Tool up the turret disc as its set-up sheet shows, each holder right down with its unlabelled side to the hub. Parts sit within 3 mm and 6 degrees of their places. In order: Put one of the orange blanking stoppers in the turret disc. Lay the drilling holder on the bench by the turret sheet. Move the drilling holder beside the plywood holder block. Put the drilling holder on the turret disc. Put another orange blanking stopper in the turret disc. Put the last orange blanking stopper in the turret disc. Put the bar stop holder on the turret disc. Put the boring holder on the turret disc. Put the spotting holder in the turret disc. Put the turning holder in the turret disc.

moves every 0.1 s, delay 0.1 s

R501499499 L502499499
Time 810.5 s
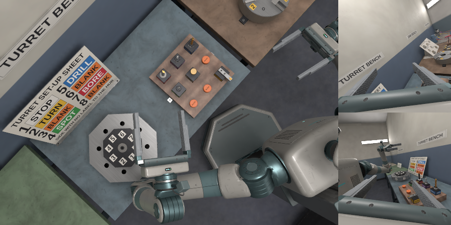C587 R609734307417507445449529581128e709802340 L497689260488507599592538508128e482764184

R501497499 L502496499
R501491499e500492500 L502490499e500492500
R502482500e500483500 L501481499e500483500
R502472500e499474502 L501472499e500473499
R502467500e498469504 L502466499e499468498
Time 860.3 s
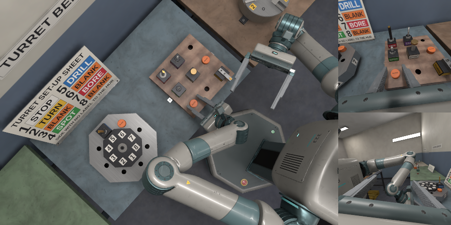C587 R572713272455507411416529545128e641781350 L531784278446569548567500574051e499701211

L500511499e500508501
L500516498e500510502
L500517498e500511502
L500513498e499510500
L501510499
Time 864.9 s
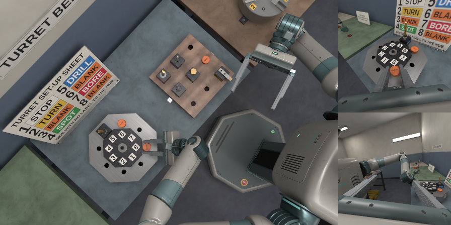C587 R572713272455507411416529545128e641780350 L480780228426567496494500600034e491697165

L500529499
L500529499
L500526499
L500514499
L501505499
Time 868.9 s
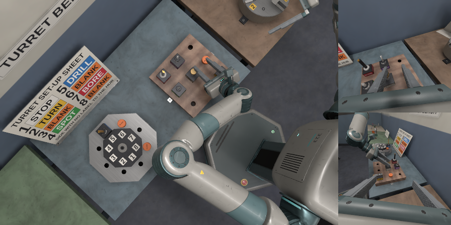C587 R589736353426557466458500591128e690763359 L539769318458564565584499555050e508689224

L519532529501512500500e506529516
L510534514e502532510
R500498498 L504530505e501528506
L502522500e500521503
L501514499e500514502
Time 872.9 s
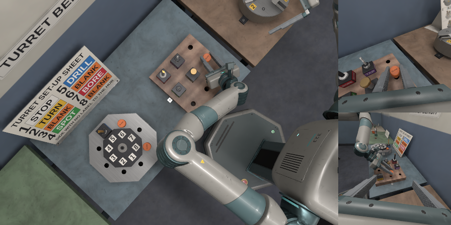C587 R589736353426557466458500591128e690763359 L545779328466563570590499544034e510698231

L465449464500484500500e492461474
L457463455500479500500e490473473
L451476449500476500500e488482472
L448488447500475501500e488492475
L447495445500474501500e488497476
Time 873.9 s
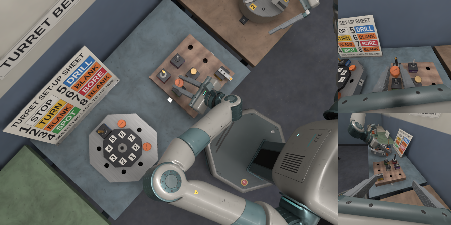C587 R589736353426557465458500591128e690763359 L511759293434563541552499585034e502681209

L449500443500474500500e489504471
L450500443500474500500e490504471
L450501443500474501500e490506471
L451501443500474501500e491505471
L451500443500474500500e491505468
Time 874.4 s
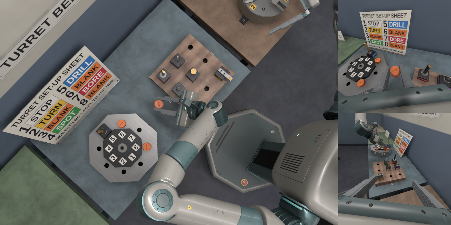C587 R589736353426557466458500591128e690763359 L490760270424563515519499598034e497682196

L452500443500474500500e492505469
L452500442500474500500e493506469
L453500442500475500500e494506470
L453500443500475500500e495506471
L453499443500475500500
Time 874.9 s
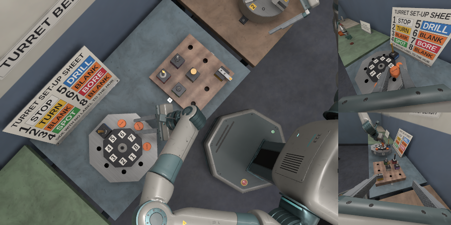C587 R589736353426557466458500591128e690763359 L471760248424563487483500599034e494684183

L454500443500474501500
L454501443500474501500
L455502444500475500500e497509480
L455506444500475500500e497511483
L457512445500475500500e497514488
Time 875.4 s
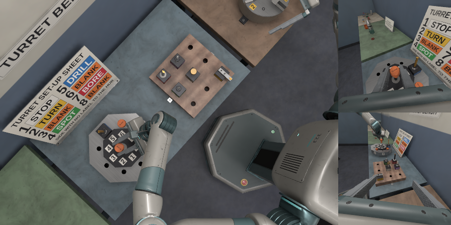C587 R589736353426557466458500591128e690763359 L452761225433563462450500587034e492687172

L462521451500478501500e497519492
L468529459500482501500
L479531473500488501500
L488528484
L496520493
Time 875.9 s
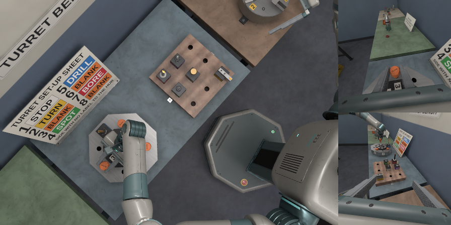C587 R589736353426557466458500591128e690763359 L438769207447563444427500568034e491694168

L499513497
L500506499500500500500
L500503499
hold
hold
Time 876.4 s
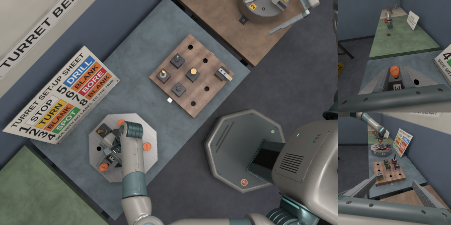C587 R589736353426557466458500591128e690763359 L436775206448563442426500567034e491698169

hold
L501503499
L501508499501500499500
L501513499
L501515499
L501518498500500500500
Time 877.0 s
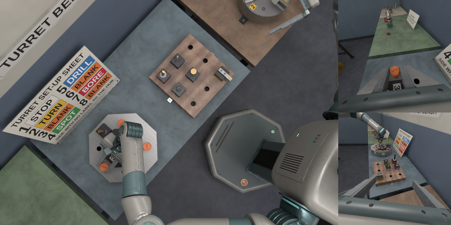C587 R589736353426557466458500591128e690763359 L436777206448564443426500567034e491700169

L501521499
L501527498
L500531498
L500533498
L500529498
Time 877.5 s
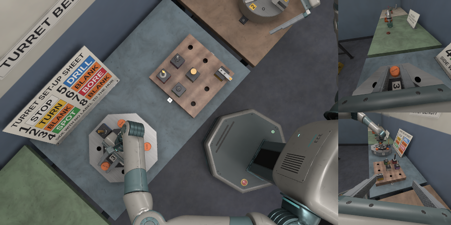C587 R590736353425557465458500591128e690763359 L436783206447562442425499567034e490704171

L501514498
L501505498e500497499
L501503498
hold
hold
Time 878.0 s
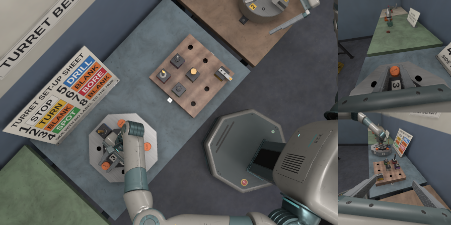C587 R589736353426557465458500591128e690763359 L436785206448562442425500567034e490704172

hold
hold
R500499498
L501502499501500498516
L501501499
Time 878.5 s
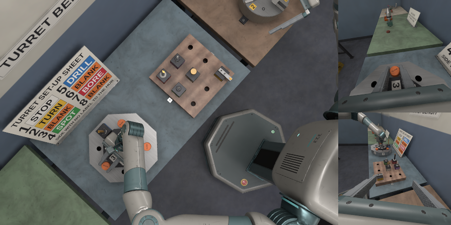C587 R589736353425557466458500591128e690763359 L436785206448562442425500567039e490704171

L500498499501500499500
hold
L501494499
L502489499
L505483504500503500500
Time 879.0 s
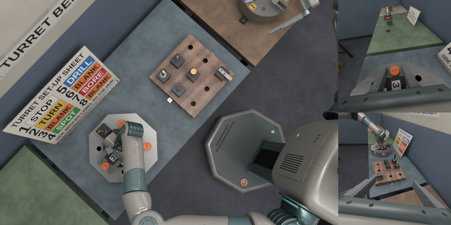C587 R589736353426557466458500591128e690763359 L436784206448563442426500567050e490703171

L512478512500506500500
L522476524501512500500
L533478536501517500500
L541482545501520500500
L545486551500522500500e502487519
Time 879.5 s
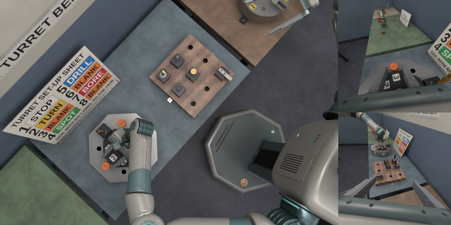C587 R589736352426557466458500591128e690763359 L444776214441564450435500576050e491698170

L547489553500523499512e503488525
L549492554500524499500e503489526
L550493554501525499500e504491527
L550493555501525499500e505492530
L550494555501524499500e506492533
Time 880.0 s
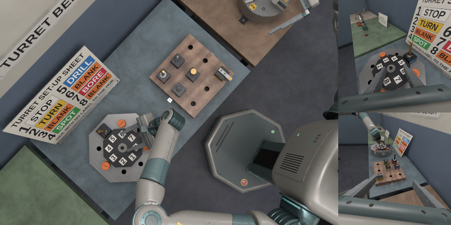C587 R589736353426557466458500591128e690763359 L462772236429564472464500593062e492693179

L550493555501524499500e507492534
L551493555501524499500e508493535
L552493555500525499500e509495536
L552493555500525499500e510494536
L552493555500525499500e512494537
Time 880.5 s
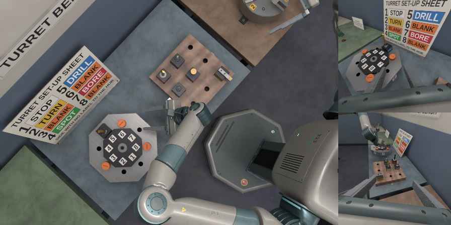C587 R589736353426557466458500591128e690763359 L482770259424565498497499600062e495690192

L552493555501524499500e512494535
L553493555501524499500e513495535
L553493554500525499500e514495534
L553493554500525499500e515495533
L554494554500525499500e516496533
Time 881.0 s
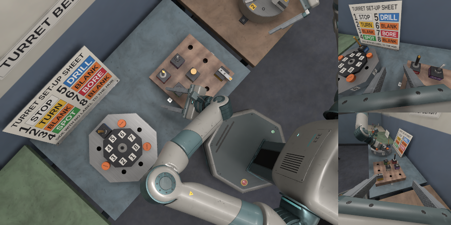C587 R589736353426557466458500591128e690763359 L502767282428566523530499595062e499687207

L554497554501525499500e516499532
L553501553501524499500e516500531
L551506550501523499500
L543515541500519499500
L531525529500514499500
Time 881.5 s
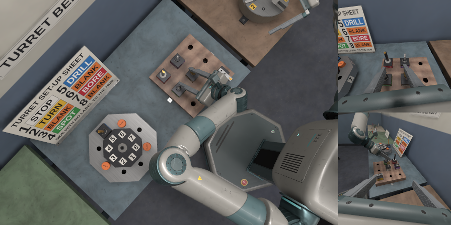C587 R589736353426557466458500591128e690763359 L523768304440567545559499580062e506687220

L519531517500509499500e504526515
L509531507e502524510
L504525502e502519507
L502517499
L501509499
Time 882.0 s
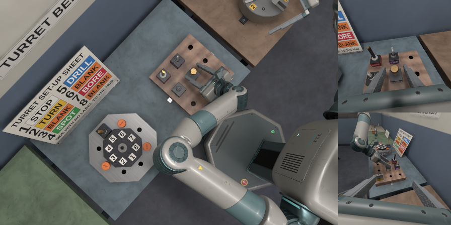C587 R589736353426557466458500591128e690763359 L529779310446567551567498574062e508695227

hold
hold
hold
hold
L500507498500500501500
L500516498
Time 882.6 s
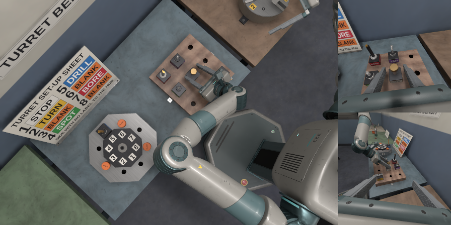C587 R589736353426557466458500591128e690763360 L529781310446567551567498574062e508697227

L500523498500499502500
L500525499e504518509
L500520499e504515507
L501514499
L501508498
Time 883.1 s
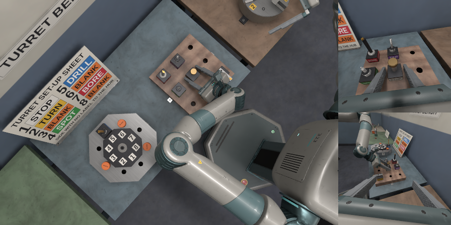C587 R589736353426557466458500591128e690763359 L529789310444566550567499574062e509703229

hold
L500500498500500500460
L500499498500500500460
L500499499500500500460
L500499499500500500490
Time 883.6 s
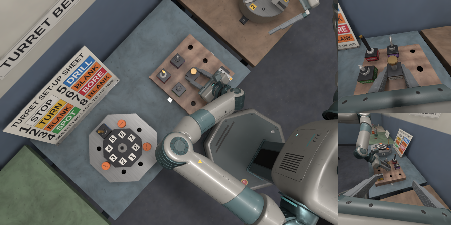C587 R589736353426557466458500591128e690763360 L529791310444566550567500574047e509705230

L500498499500500500490
L500491499500500500490
L500483499
L500470499
L501459498e499470495
L501447495e499462492
L498440491e498454486
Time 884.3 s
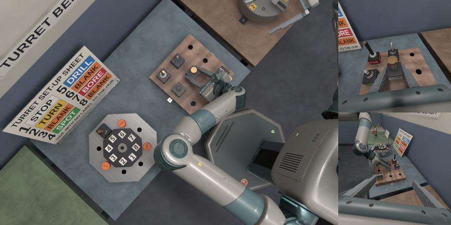C587 R589736353426557465458500591128e690763360 L529783310445567550567500574047e509700228

L490440482e492457474
L481445473e487459462
L468456464e481468449
L459468458e477475439
L450480455e476487433
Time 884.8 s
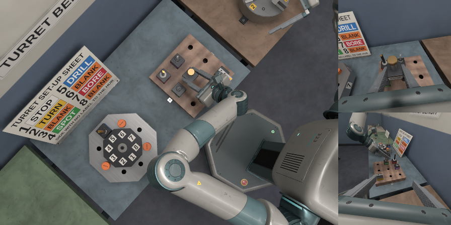C587 R589736353426557465458500591128e690763359 L522762302445567550567500574047e505683217

L446489456e477493430
L444495456e481499431
L444498456e484501430
L446500454e487504429
L449501451e490505427
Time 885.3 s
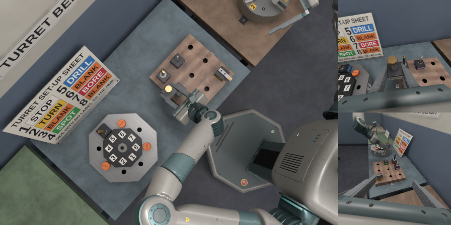C587 R589736353425557466458500591128e690763359 L501759285445567550567499574047e496680189

L454501445e495506427
L460501441e499506425
L469500436e503509422
L476501433e507517420
L484501430e512524417
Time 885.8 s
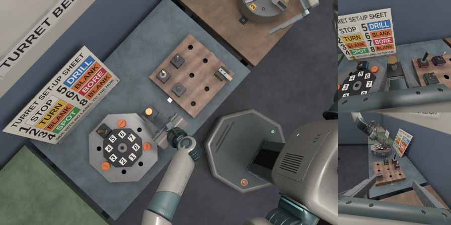C587 R589736353426557465458500591128e690763359 L484761262445567550567499574047e494682158

L489502429e517526414
L492501428e524532414
L493501428500500501500
L492503428
L490506430
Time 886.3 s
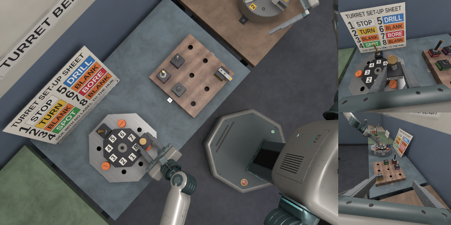C587 R589736352426557465458500591128e690763359 L479763234445567550567500574047e502693123

L487510437e544528431
L486514446
L488516462
L492517476
L497513488
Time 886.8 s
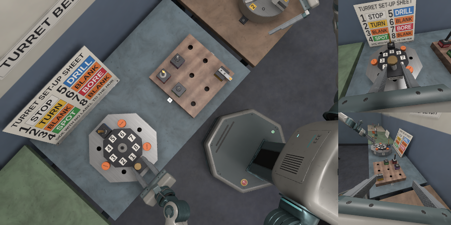C587 R589736352426557466458500591128e690763359 L474768212445566550567500574047e518703097

L500508495
L501503498
hold
hold
hold
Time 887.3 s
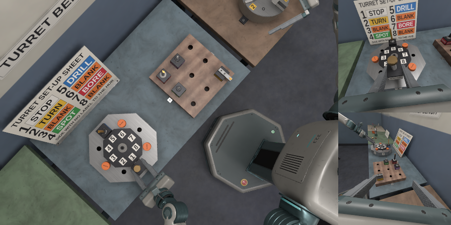C587 R589736352426557466458500591128e690763359 L473772210445567550567500574047e520705095

hold
hold
L502497500
hold
hold
L502496500
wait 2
L502500500501500500500
L503504501
L503508500
L502510500
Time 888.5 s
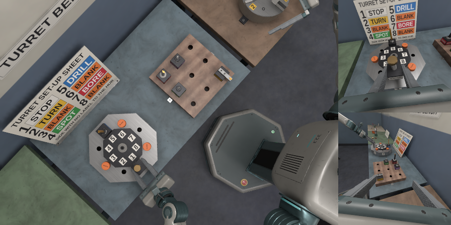C587 R589736352426557466458500591128e690763359 L473773211445566550567500574047e520706095

L502513499
L502516499
L502520500501500500500
L502520500
L502516500
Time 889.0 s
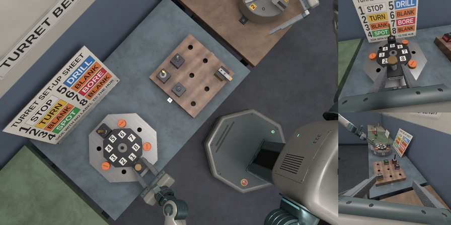C587 R589736352426557466458500591128e690763359 L474780211445566550567499574047e518708097

L502512500
L502506500
L502502500
hold
hold
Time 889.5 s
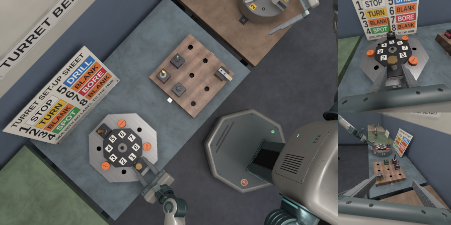C587 R589736352426557466458500591128e690763359 L474785211444566550567499575047e517710098

hold
L501501500500500500513
L501500500
L501499500
L501497499
L501492499
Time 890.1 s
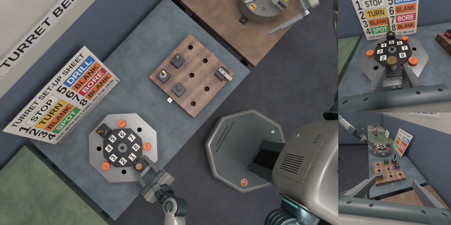C587 R589736352426557466458500591128e690763359 L474785211445566550567499574060e517710098

L501485499
L501471499
L501458500
L502450502
L503447506
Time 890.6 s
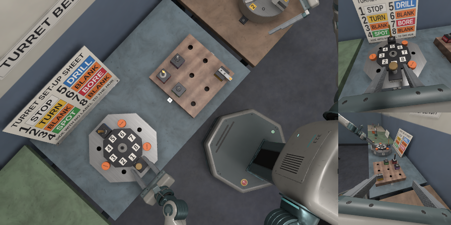C587 R589736352426557466458500591128e690763359 L474775211444566550567499575060e519708096

L506453519
L510460535
L514471551500500499500e462477551
L516480561499500499500e456475565
L518488567e455478577
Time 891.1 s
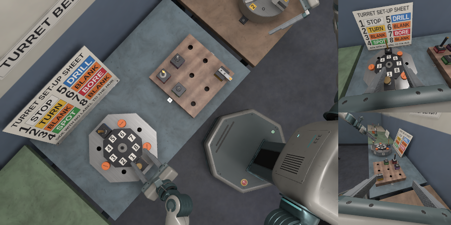C587 R589736352426557466458500591128e690763359 L477759223445567550567499575060e513702103

L519493569499500499500e459481583
L519496569e464487584
L519497569e471488587
L519498569499500499500e476490585
L519498570e482491586
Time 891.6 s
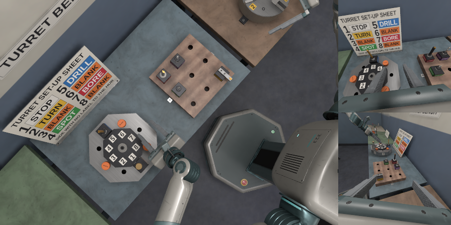C587 R589736353426557466458500591128e690763359 L483757251446568549566499575060e497694134

L519498570e488493585
L519498569e494495583
L519499569500500499500e499497581
L519499569e503499578
L519504568499501499500e507502576
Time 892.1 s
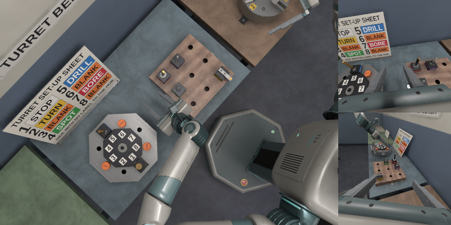C587 R589736353426557466458500591128e690763359 L490757279446569548566500575060e492691168

L519509567e510507573
L517521561e511515566
L515532552500500500500
L510543537
L507548523
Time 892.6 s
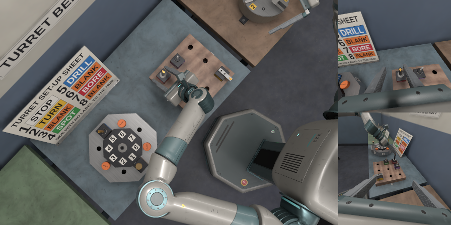C587 R589736353426557466458500591128e690763359 L496764305447571547567500575060e495694197

L503544510
L502535503e502526510
L501523500
L501514499
hold
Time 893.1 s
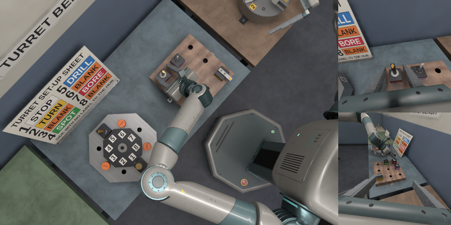C587 R589736353426557466458500591128e690763359 L497779309447570547567500575060e496705205

hold
hold
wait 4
L499499497
hold
hold
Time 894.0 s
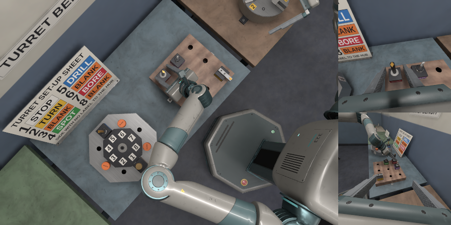C587 R589736353426557466458500591128e690763359 L497781309447570547567500575060e496707205

hold
hold
L501507498500500499500
L501516498
L501523498
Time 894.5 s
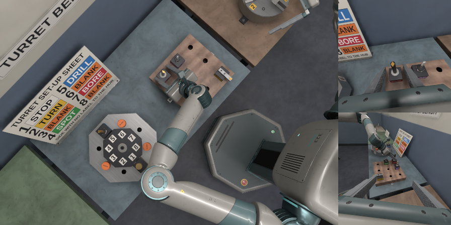C587 R589736353426557466458500591128e690763359 L497782309447571547567500575060e496707204

L500525498
L501520499
L501514499
L501507499
Le501499503
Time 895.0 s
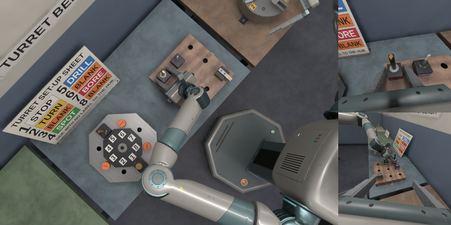C587 R589736353426557466458500591128e690763359 L497790308448571547567499575060e497714204

hold
L500499499500500500460
L500499498499500500460
L500499498499500500460
L501499498500500500490
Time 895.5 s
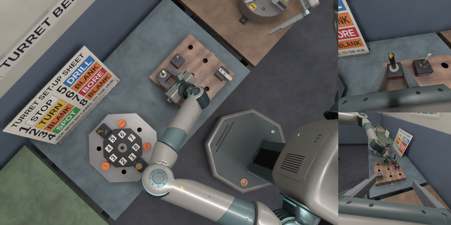C587 R589736353426557466458500591128e690763359 L497791309448571547567500574047e497713205

L501498498500500500490
L501491498500500500490
L501482498
L500469499
L500458499
L499454495501497501500e499472497
L495456490500493501500e500473499
